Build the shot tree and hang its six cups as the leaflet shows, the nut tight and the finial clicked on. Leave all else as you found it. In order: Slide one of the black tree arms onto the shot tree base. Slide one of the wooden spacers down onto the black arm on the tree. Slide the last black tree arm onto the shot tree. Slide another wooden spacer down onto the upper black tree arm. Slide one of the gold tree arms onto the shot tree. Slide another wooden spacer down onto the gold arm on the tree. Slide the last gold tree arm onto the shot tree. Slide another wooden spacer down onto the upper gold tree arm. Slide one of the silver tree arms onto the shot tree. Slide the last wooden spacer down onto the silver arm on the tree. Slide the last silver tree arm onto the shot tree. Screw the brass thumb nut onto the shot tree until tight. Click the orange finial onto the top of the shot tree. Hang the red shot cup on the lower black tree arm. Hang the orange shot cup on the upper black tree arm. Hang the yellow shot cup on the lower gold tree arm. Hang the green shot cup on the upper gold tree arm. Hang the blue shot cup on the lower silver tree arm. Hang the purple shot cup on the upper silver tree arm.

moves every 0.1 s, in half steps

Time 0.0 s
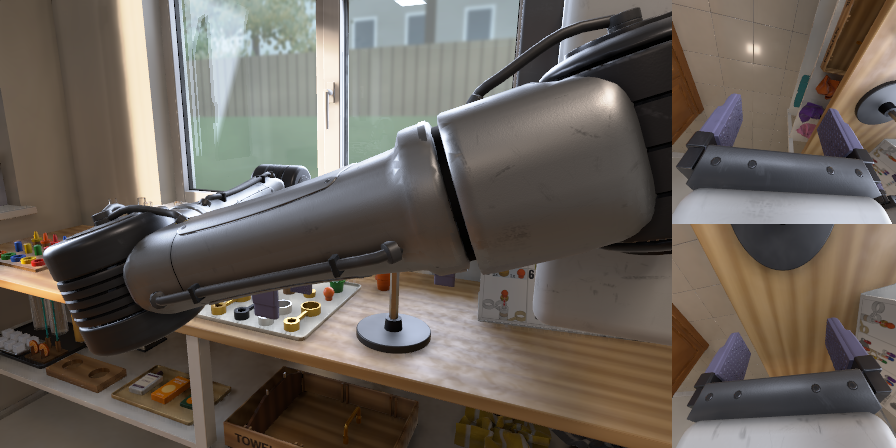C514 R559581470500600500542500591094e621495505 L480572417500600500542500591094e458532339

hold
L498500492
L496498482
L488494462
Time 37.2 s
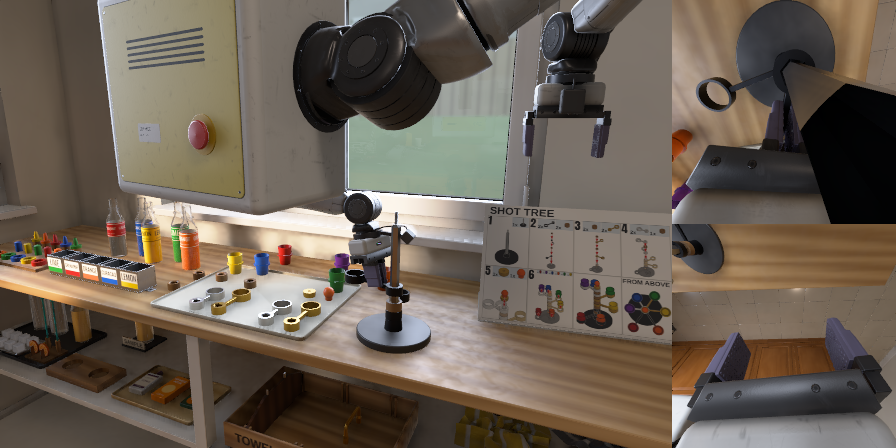C514 R594516439500600500596500472094e592439363 L524596496519597482430500428007e440539531

L500522500498500501521
L498512501
hold
L500502500
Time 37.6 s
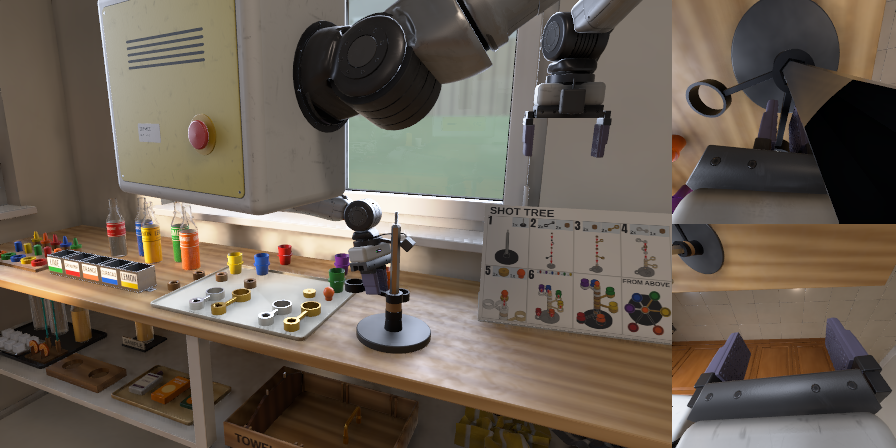C514 R594516439500600500596500472094e592439363 L524600496518597482430499429018e440540530

hold
hold
hold
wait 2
L498488501
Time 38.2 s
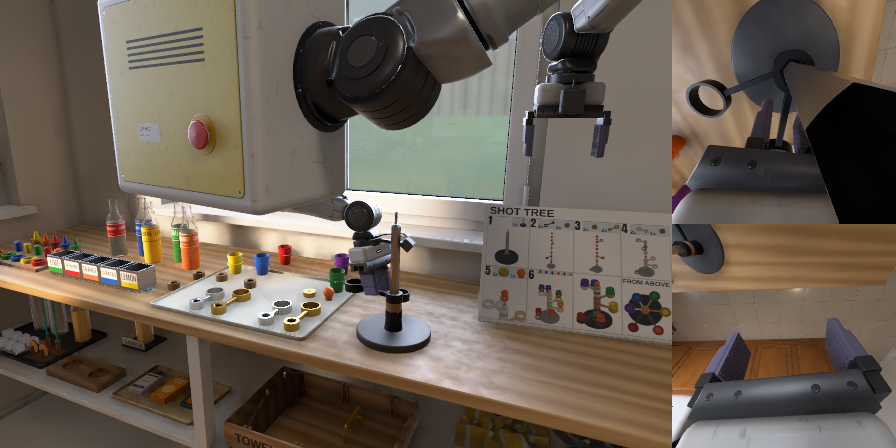C514 R594516439500600500596500472094e592439363 L524600496518597482430499429028e440540530

L496474504
L483460515502498499500
L467454528500496500519
L440464546500494500500
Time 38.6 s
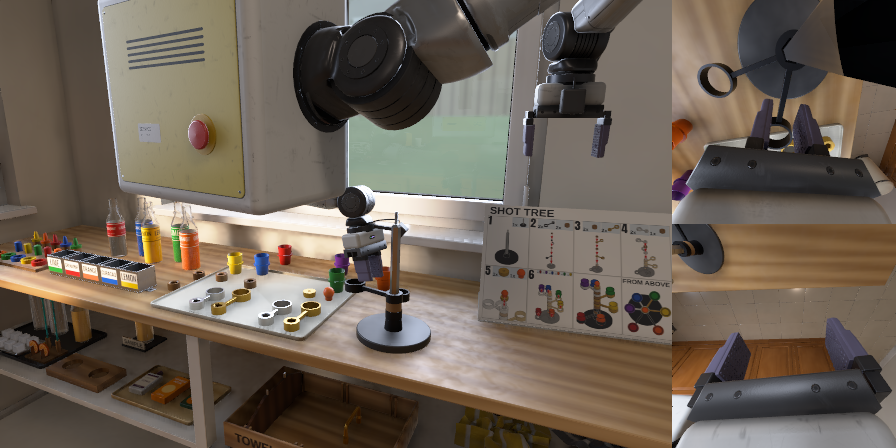C514 R594516439500600500596500472094e592439363 L519592500519597482431500427028e435537534

L419482561500492500500
L403500571500490500500
L401510574500488500500
L401518574500488500500
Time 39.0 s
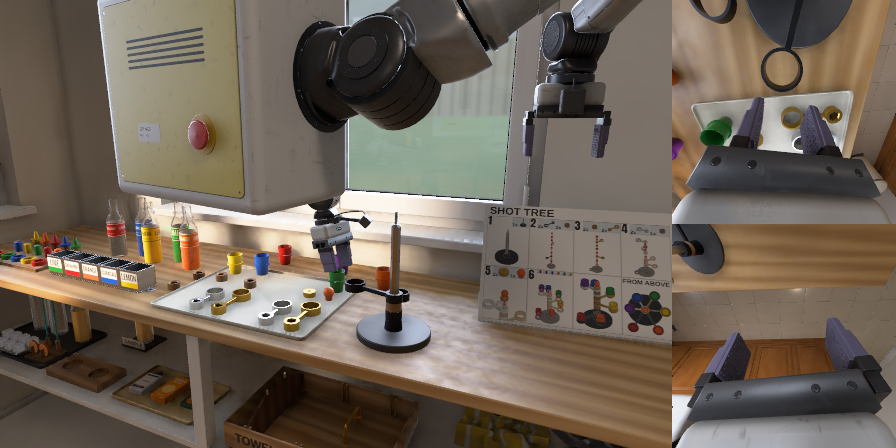C514 R594516439500600500596500472094e592439363 L502591513520597484436500423047e414532538

L401522574498488501500e401470498
L400528572498490501500e408468495
L400530572501488502500
L400532572501488502500
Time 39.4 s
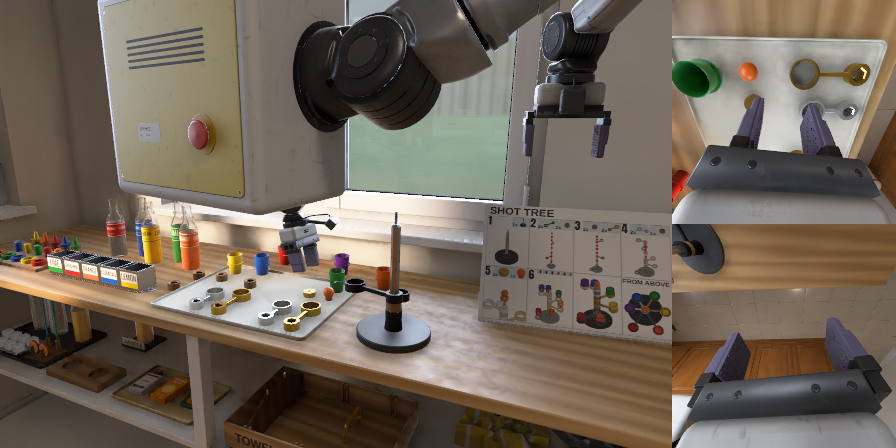C514 R594516439500600500596500472094e592439363 L481597529521597485443500418047e394526536

L402530571500488500500
L402532573500488500500
L402534573500488500500
L402534571502490499500
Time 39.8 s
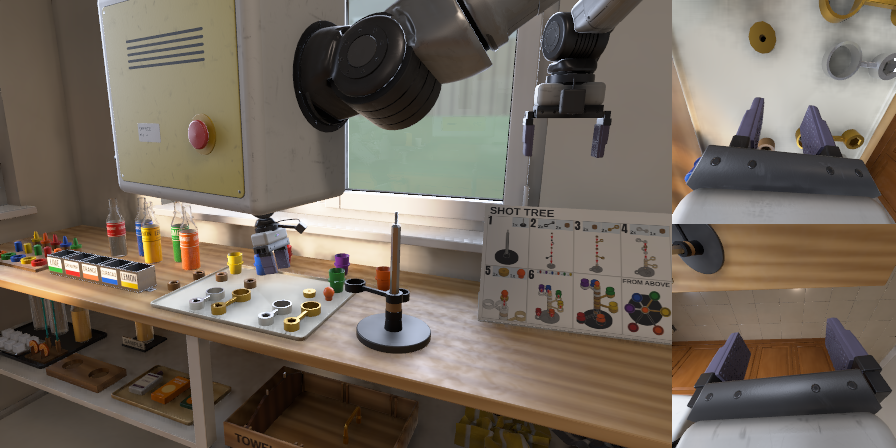C514 R594516439500600500596500472094e592439363 L457604547522597487451499413047e380521533

L405534570502490499500
L415534562500490500500
L431532550500492500500
L456526533500494500500e494498496
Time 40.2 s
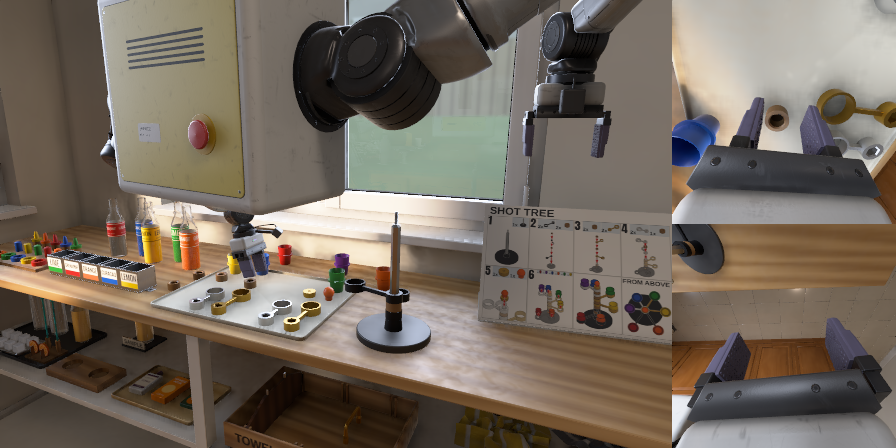C514 R594516439500600500596500472094e592439363 L441611559524596488457500410047e373520529

L478520518e503500501
L493510508
L498504501
hold
L500500500
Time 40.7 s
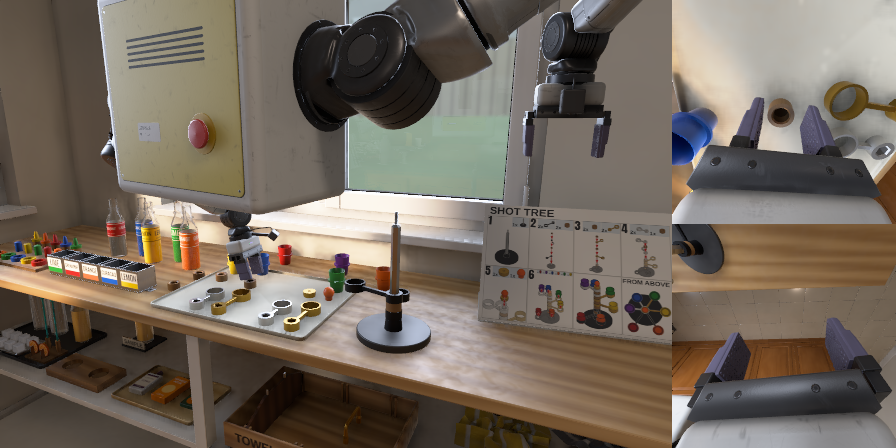C514 R594516439500600500596500472094e592439363 L439613560524597489458500409047e373520529

L500502500
L500512500
L503524501
L504530500
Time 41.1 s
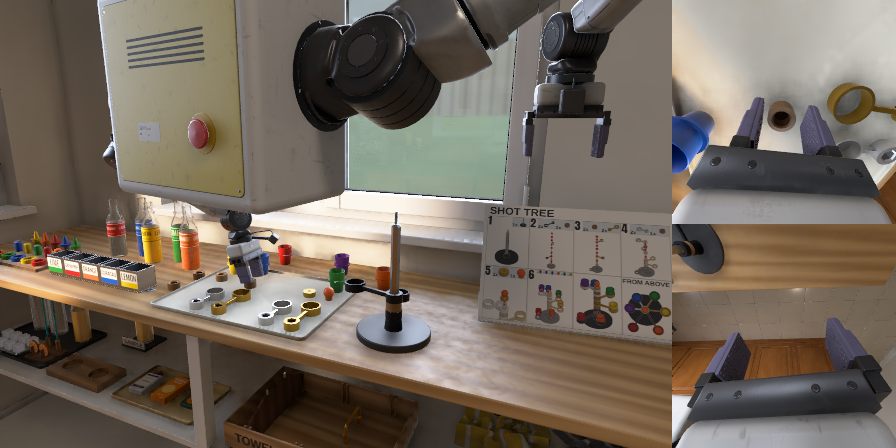C514 R594516439500600500596500472094e592439363 L439617560524597489458500409047e374521530

L502528499500500500486
L499520498
L498510501
L501504502
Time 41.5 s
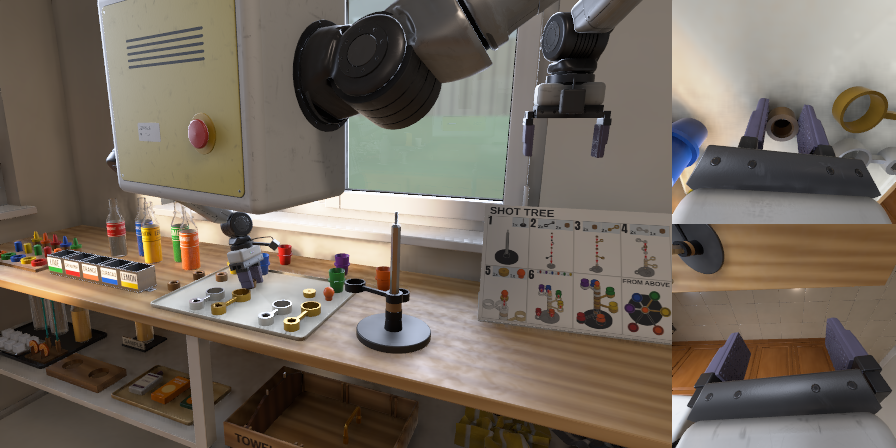C514 R594516439500600500596500472094e592439363 L439620560524597489458500409035e376524529

hold
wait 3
L499488498
L501470497
L505442493
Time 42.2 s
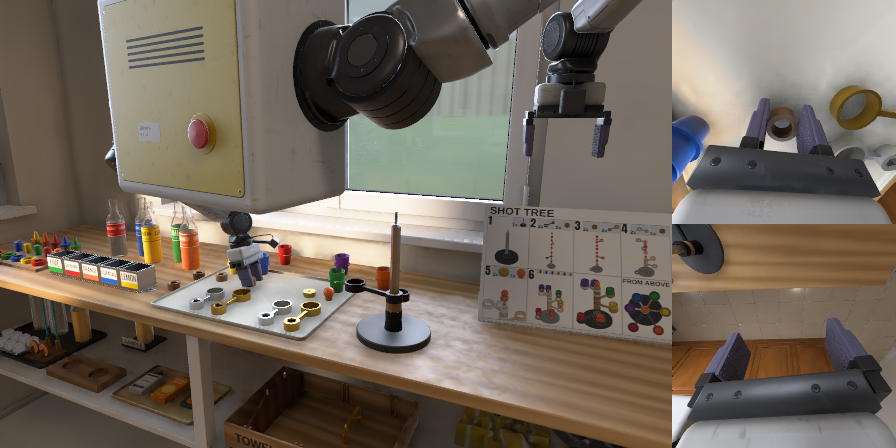C514 R594516439500600500596500472094e592439363 L439619560524597489458500409035e375522529

L512420483500498500500
L528410457500496500500
L545412433500496500500
L560424414500494500500
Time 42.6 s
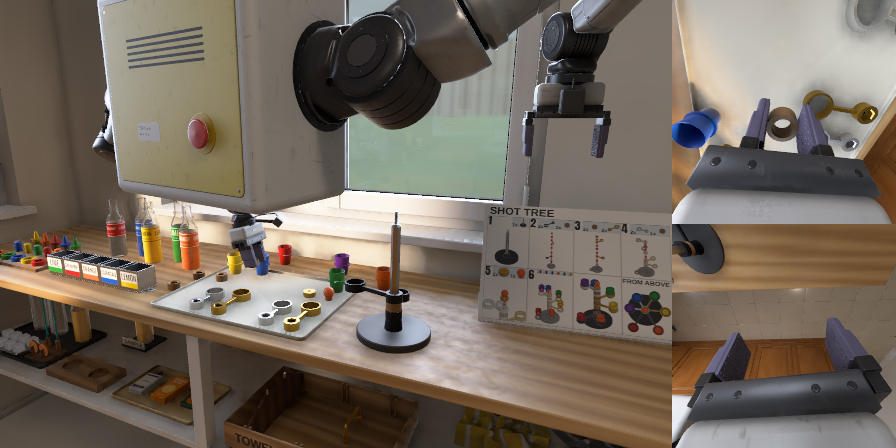C514 R594516439500600500596500472094e592439363 L443602554524597490460500409035e369514529

L568436408500492500500
L577442408498492501500e521502514
L583442412498494501500e538512522
L587442419499494498500e551516526
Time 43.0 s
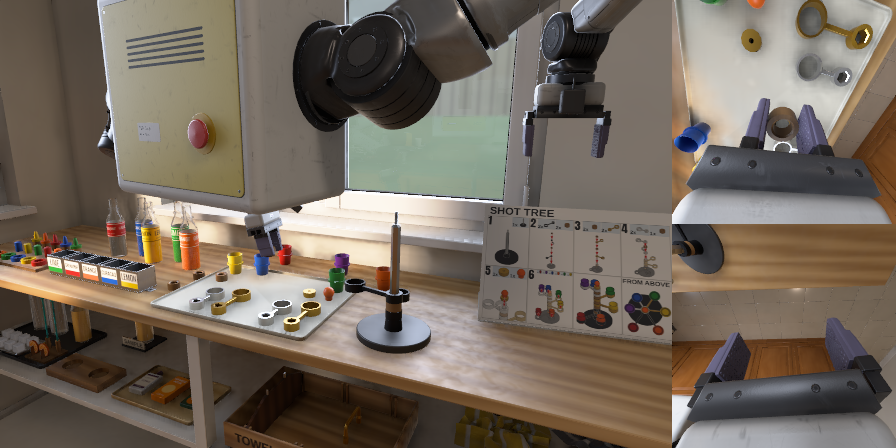C514 R594516439500600500596500472094e592439363 L458588535524597491464500407035e372514531

L588444421499494498500e563526527
L591442423498492501500e578530531
L593440427498492501500
L597440429500492500500
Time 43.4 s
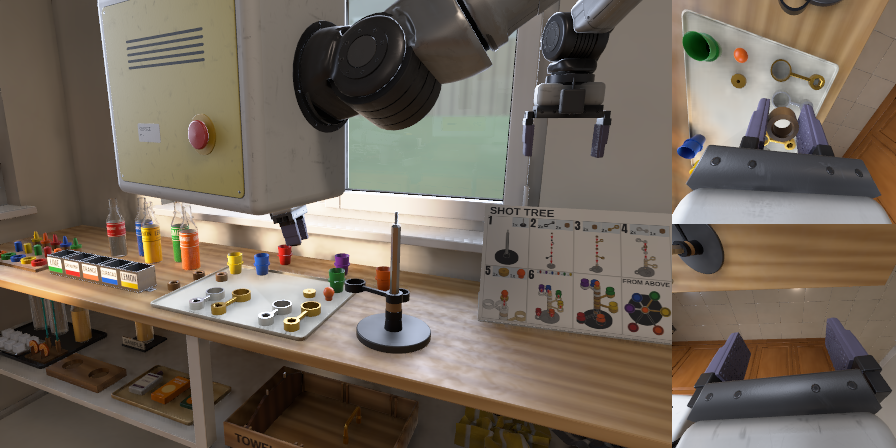C514 R594516439500600500596500472094e592439363 L477575518524597492469500405035e389520537

L598442431500494500500
L599442435499494498500
L600440437499492498500
L602442440500492500500e640498508
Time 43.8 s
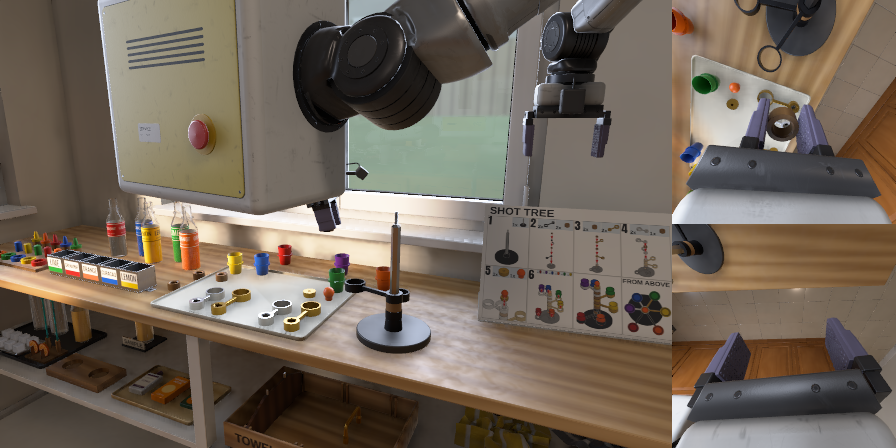C514 R594516439500600500596500472094e592439363 L497563504525597493474500403035e415524541

L605442446500494500500
L609442455500494500500
L608446462499494498500
L598458469499494498500
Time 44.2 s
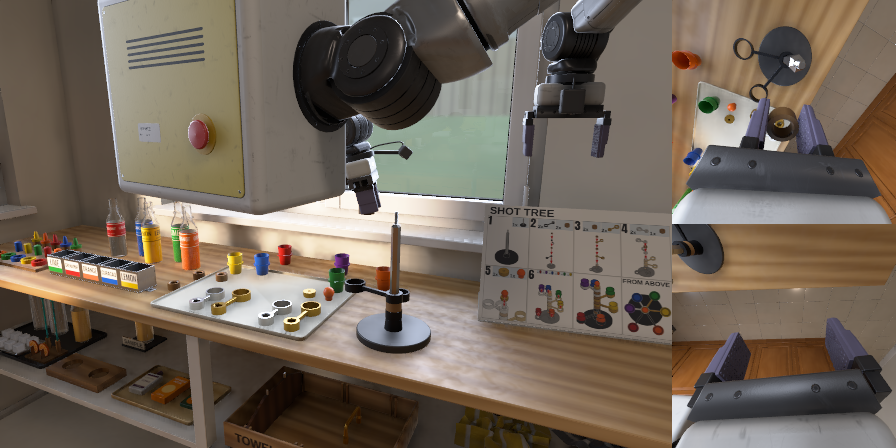C514 R594516439500600500596500472094e592439363 L523549492525597495480500402035e445521539

L581470475500494500500
L555488484
L530504492
L510508497
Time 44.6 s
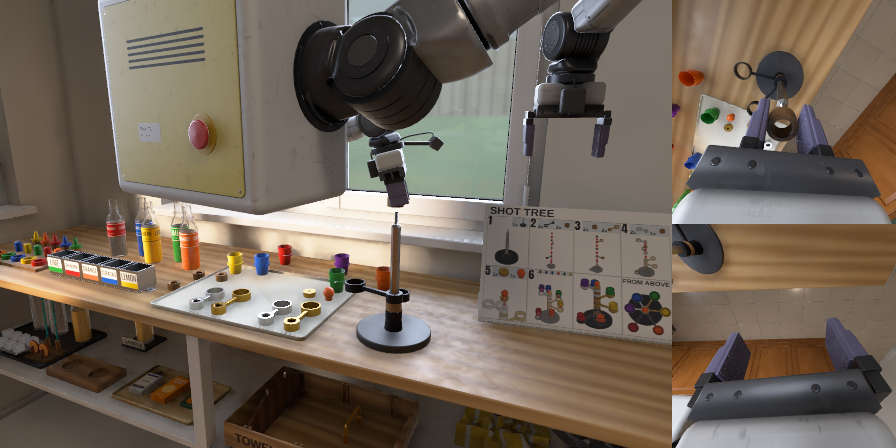C514 R594516439500600500596500472094e592439363 L535546488525597496483500402035e458519535

hold
hold
L500512500
L500524500
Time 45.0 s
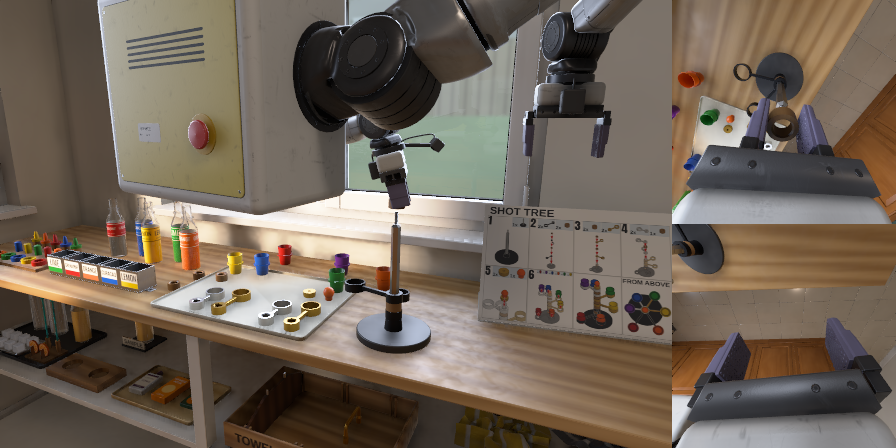C514 R594516439500600500596500472094e592439363 L536547487526597496482500402035e458520535

L499534498
L500538500
L500538500
L500538500499498498500
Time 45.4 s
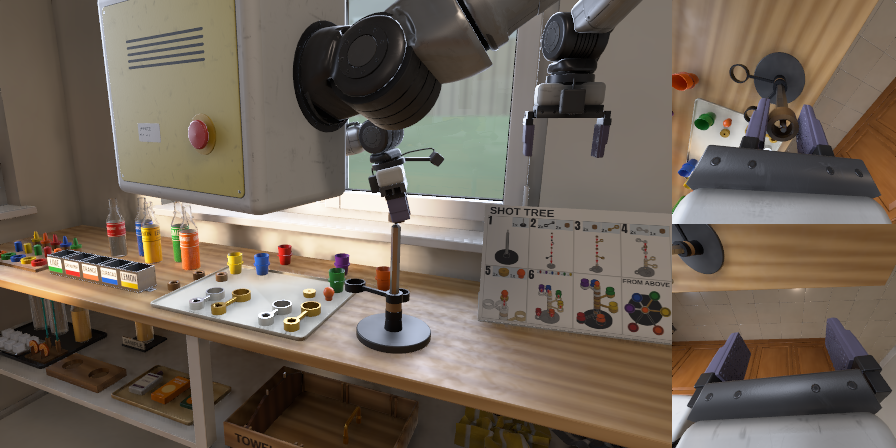C514 R594516439500600500596500472094e592439363 L536555487526597496482500402035e457524533

L500536500498500492500
L500534500497500486500
L500530500495500471500
L500526500493500459500
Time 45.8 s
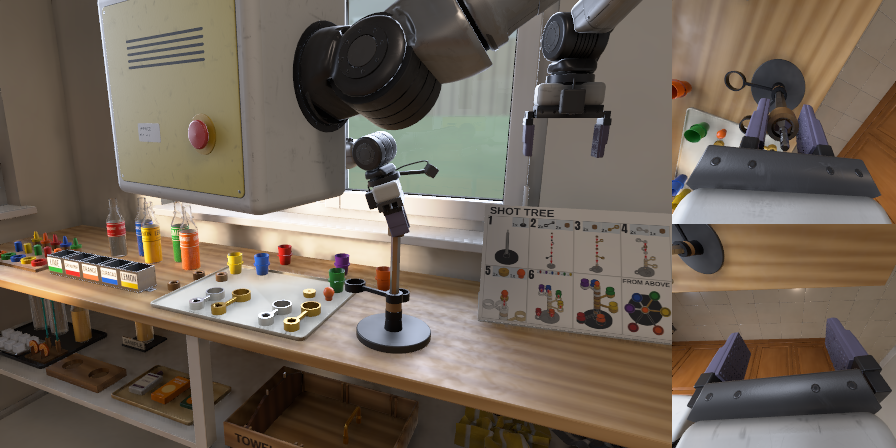C514 R594516439500600500596500472094e592439363 L536562487536593493483500401035e450531533

L498518501492500453500
L500512500492500453500
L500516500492500453500e424546486
L498522501493498454500e425548479
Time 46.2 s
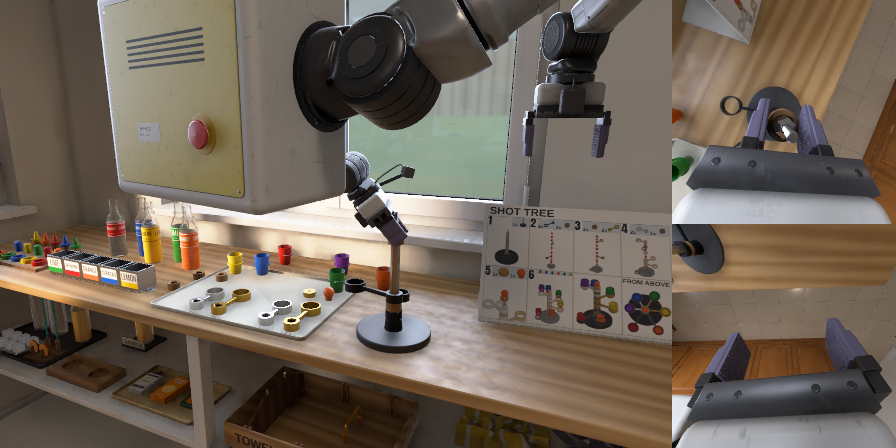C514 R594516439500600500596500472094e592439363 L536566487566574488483500402035e434541531

L498528501494498461500
L498534501496500469500
L500548500497500481500
L500562500
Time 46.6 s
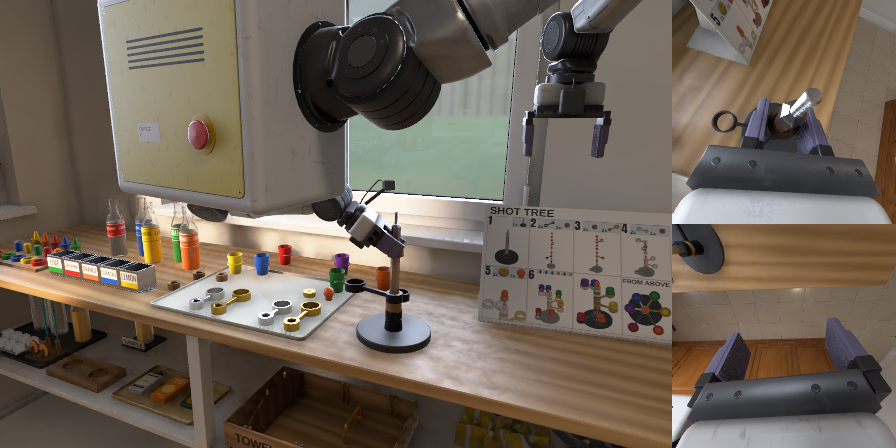C514 R594516439500600500596500472094e592439363 L535573487581557486483500401035e423550526

L500570500
L500570500
L500564500
L500552500
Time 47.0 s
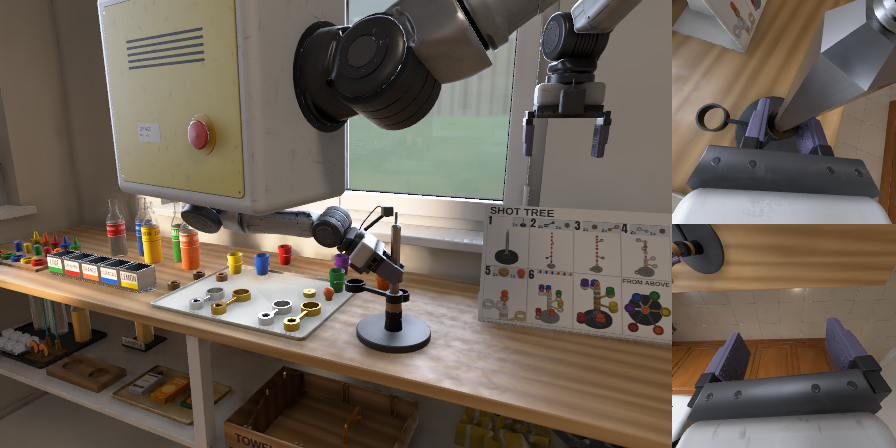C514 R594516439500600500596500472094e592439363 L535587487581557486483500401035e421555521

L500536500
L500522500500500500512
L500512500
hold
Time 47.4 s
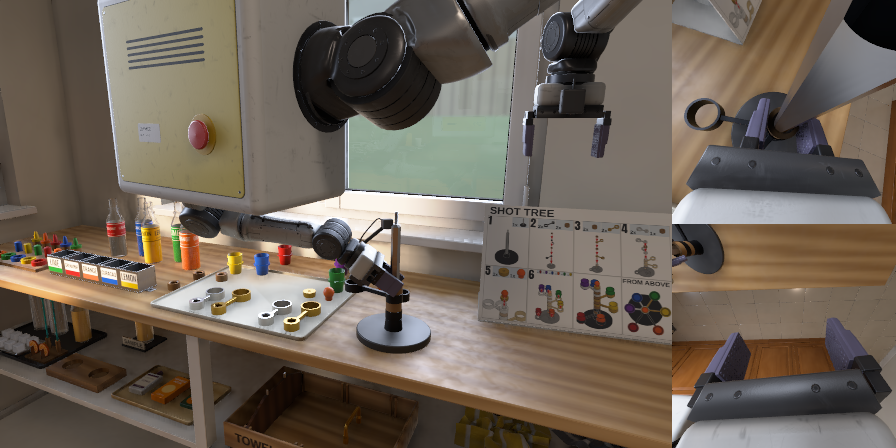C514 R594516439500600500596500472094e592439363 L536593487581557486483500401036e421557519

hold
hold
hold
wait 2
L490494503
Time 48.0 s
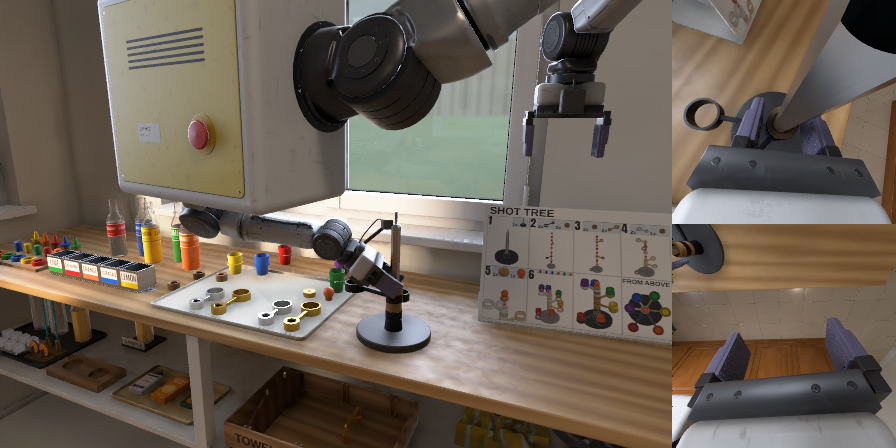C514 R594516439500600500596500472094e592439363 L535593487581557486483500401047e421557519

L476486505501502502481
L451476509502506504500
L434470511501516506500
L428478513504532512500
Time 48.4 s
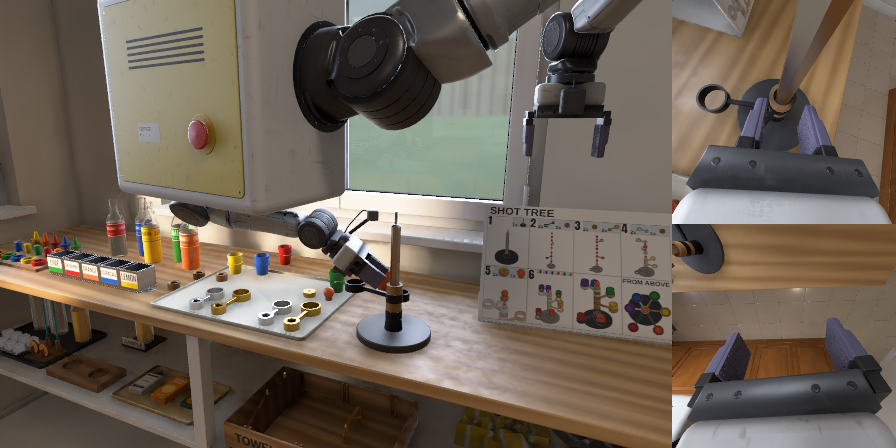C514 R594516439500600500596500472094e592439363 L524588489578560480475500403036e414551524

L430488517506548517500e501366596
L436496519507554519500
L438500520509554518500
L440504519509552518500
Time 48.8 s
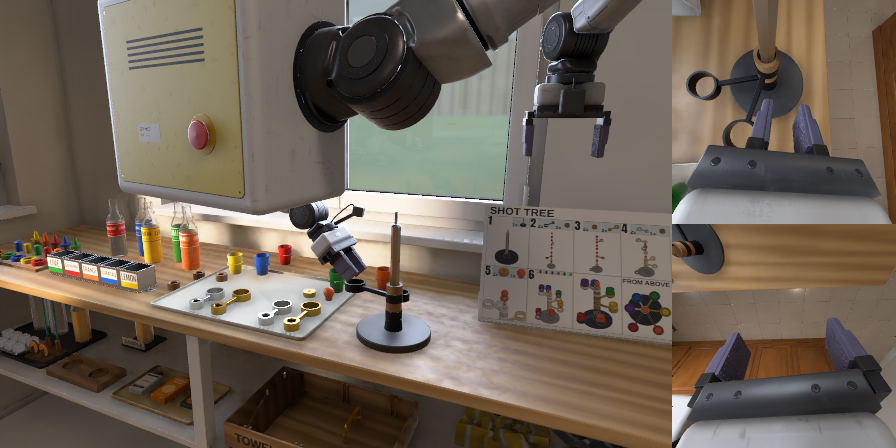C514 R594516439500600500596500472094e592439363 L512587492560569460445501417028e416523542

L442504522513552516500e531404531
L442502522514554515500
L436508519516560514500
L435516521521566514500
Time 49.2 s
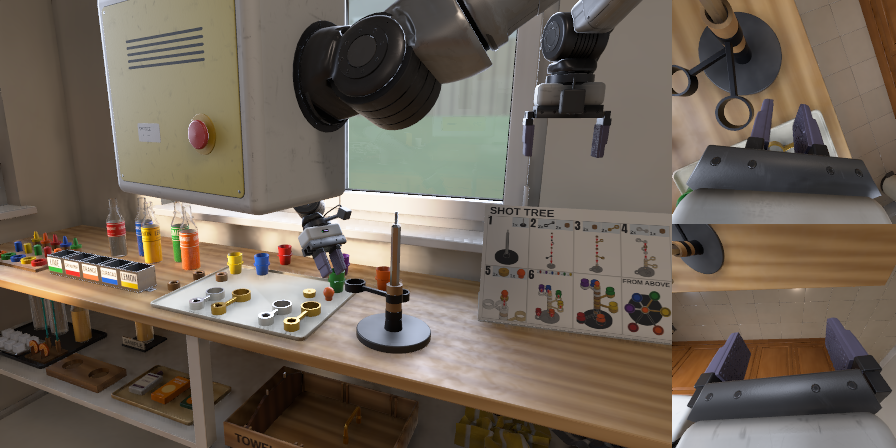C514 R594516439500600500596500472094e592439363 L499588497534579449417500444028e419509546

L436526523524570513500e515484504
L440538523527572509500e530486503
L446550522528572506500e538492501
L454560521528572502500e530514496
